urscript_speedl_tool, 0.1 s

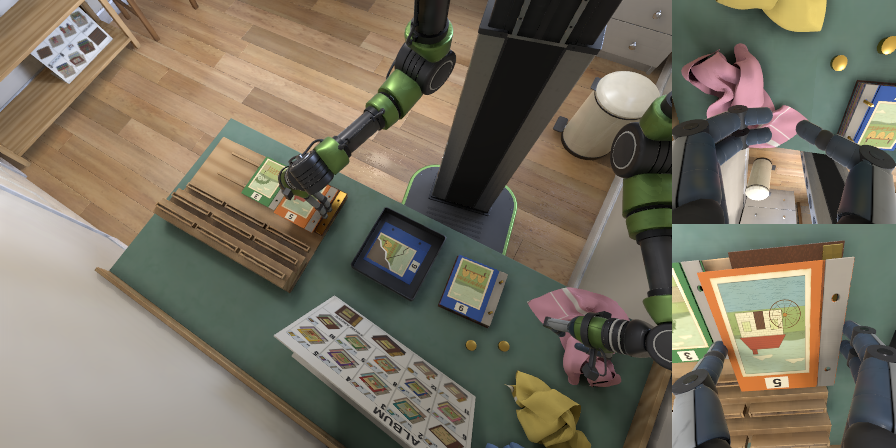R -196 933 426, 1 100 0, 87 -1 -50, 124, tips 0 -72 145, 12 69 147, -12 69 146. L 403 896 54, 0 100 1, -90 0 45, 23, tips 0 21 130, 12 -19 130, -12 -19 130. Base. Camera 1011, -11 93 35, 99 12 0

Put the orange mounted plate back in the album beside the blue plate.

speedl(in_tool([-0.008, 0.222, -0.003, 0.03, 0.00, -0.10]), a=5) # right
rq_move(33) # right
set_thumb([0.000, 0.000, 0.000]) # right
set_index([0.000, 0.000, 0.000]) # right
set_middle([0.000, 0.000, 0.000]) # right
speedl(in_tool([-0.001, -0.004, -0.004, 0.00, 0.00, 0.00]), a=5) # left
rq_move(210) # left
set_thumb([0.000, 0.000, 0.000]) # left
set_index([0.000, 0.000, 0.000]) # left
set_middle([0.000, 0.000, 0.000]) # left
set_base([0.000, 0.000, 0.00])
